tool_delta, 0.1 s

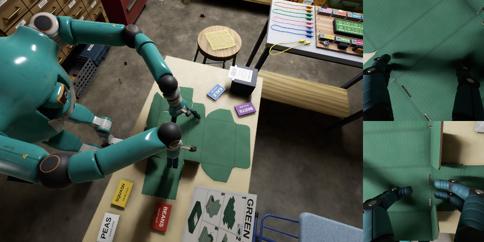R -20 715 182, 5 100 1, -15 2 -99, 39, tips 0 -29 129, 12 28 131, -12 27 131. L 22 749 325, 30 90 -32, -77 3 -64, 126, tips 0 75 146, 12 -74 147, -12 -74 147. Base. Camera 769, 0 91 42, 100 0 0

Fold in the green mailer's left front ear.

R495500503498495501501t500500500i500500500m500500500 L491499516498499501491t500497501m500507502 B500500500
